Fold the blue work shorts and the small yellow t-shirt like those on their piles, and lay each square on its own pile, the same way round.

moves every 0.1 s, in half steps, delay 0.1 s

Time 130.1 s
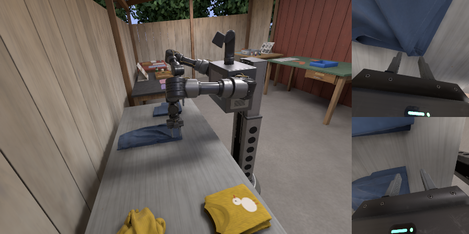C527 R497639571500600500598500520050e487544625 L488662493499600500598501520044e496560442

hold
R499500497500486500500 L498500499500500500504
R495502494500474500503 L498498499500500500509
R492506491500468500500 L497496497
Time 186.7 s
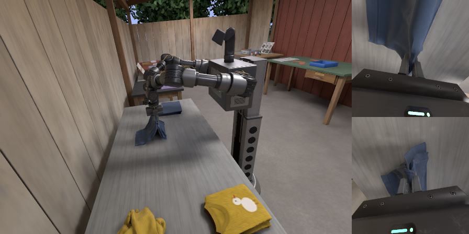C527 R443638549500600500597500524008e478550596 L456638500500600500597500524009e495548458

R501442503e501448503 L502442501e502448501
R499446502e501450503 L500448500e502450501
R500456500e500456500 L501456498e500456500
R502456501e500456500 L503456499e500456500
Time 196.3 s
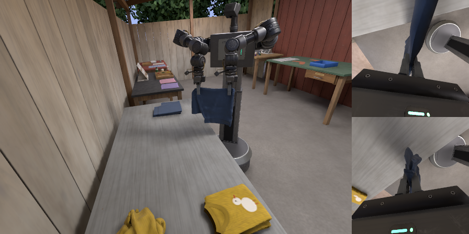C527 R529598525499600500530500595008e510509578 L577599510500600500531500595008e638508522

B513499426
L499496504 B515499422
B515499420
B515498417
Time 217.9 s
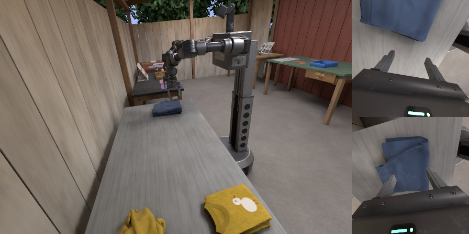C527 R475623648500600500598500518080e501530697 L487623592500600500598500519080e524527550

R501500498 L501500498 B506500553
B506500558
B507500563
B508501568
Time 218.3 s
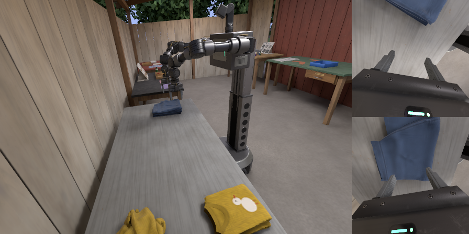C527 R472623624500600500594500533080e490530677 L493623570500600500594500533080e535527535

B508501572
R501500498 L501500498 B508501575
B509501579
B510501581
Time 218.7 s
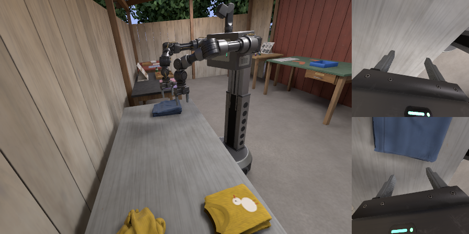C527 R474623591500600500585500552080e480530646 L506623543500600500585500553080e555527518

L503500499 B510501583
B509501585
B509501586
B510501587
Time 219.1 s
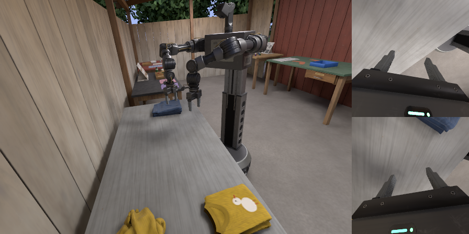C527 R484623554500600500570500572080e477530610 L527624515500600500570500572080e581527503

B510501585
B509501583
B509501583
B509501581
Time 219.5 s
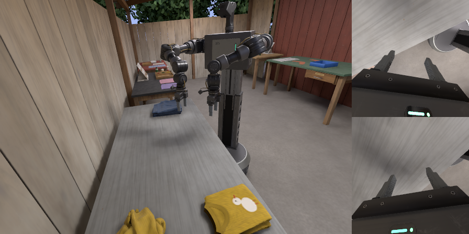C527 R505623520500600500549500587080e484530572 L556624493500600500549500587080e611527495

B509501579
B509501575
B508501572
B507501567
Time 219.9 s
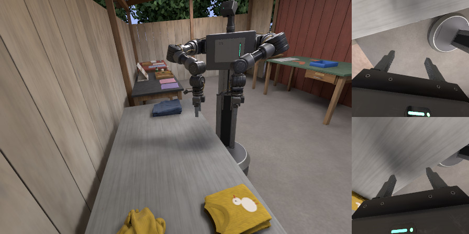C527 R531623494500600500527500596080e498530539 L587623480500600500527500596080e640527495

B507501563
B507501558
B506501551
L498500499 B505501545
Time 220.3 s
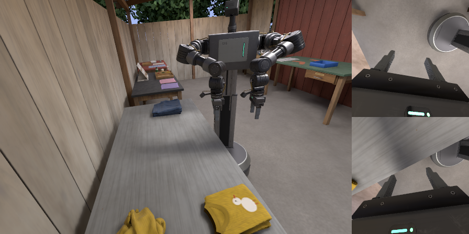C527 R556623478500600500509500600080e515530516 L614623475500600500508500600080e663527500

R497500501 B504501539
L495498503 B503501534
B503501527
B502501520
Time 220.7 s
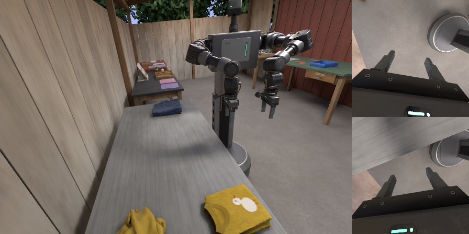C527 R573623471500600500496500600080e528530504 L631623475500600500496500600080e677527505

R497500501 B501501513
R496500501 L498500499 B501501506
B503501502
B507501500
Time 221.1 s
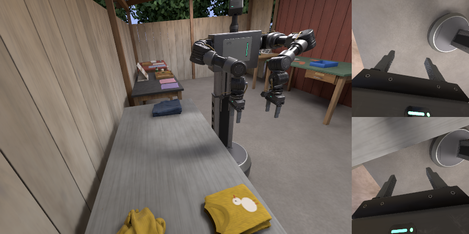C527 R579623469500600500492500600080e533530500 L637623475500600500492500600080e681527507

B513501499
B521500498
B527500496
B533500495
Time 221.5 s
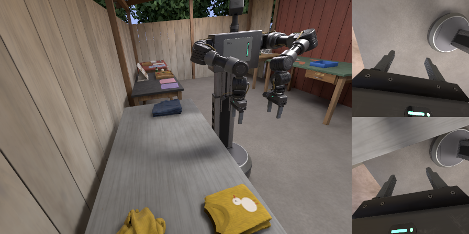C527 R581623464500600500491500600080e534530493 L638623471500600499491501600080e683527503

B538500495
B544500495
B549500495
B553499495
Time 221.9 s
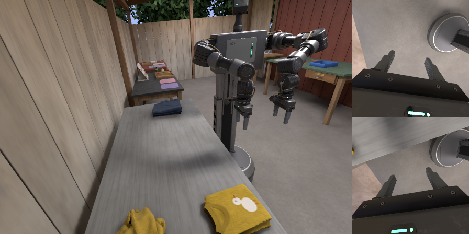C527 R582623447500600500491500600080e535530477 L639623454500600499491501600080e684527487

B557499495
B561499497
B562499499
B566499499
